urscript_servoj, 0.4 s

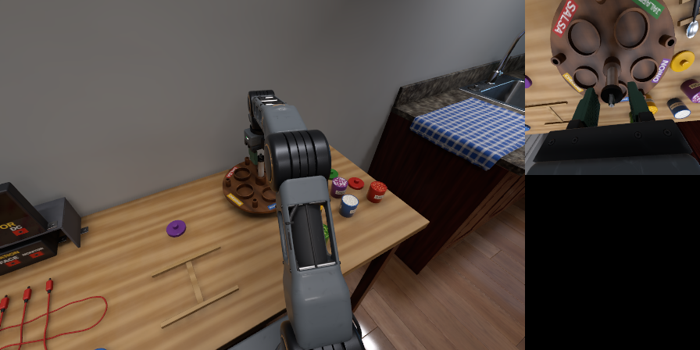R joints 17 39 66 0 75 -19, 593 -165 170, 0 1 -100, 2 -100 -1, 46. Torso joints 475. Base. Camera 15 128 660, 67 -34 -66, -46 -89 0
servoj([0.3031, 0.6790, 1.1525, 0.0085, 1.3161, -0.3279])
rq_move(131)
set_torso([0.475])
set_base([0.000, 0.000, 0.0000])

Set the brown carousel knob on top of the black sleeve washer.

servoj([0.2955, 0.6690, 1.0932, 0.0082, 1.3857, -0.3196])
rq_move(109)
set_base([0.000, 0.000, 0.0005])
